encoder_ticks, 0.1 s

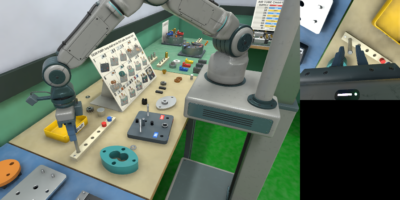R joints -49 55 -2 76 2 48 8, 477 460 101, 0 0 -100, 63 -78 0, 28. Torso joints 615. Base. Camera 33 831 550, 35 -78 -52, -92 -40 0
1492,2679,2027,2916,2071,2597,2134,28,615,0,0,2048

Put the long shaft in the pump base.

1491,2682,2027,2918,2071,2591,2134,28,615,0,0,2048
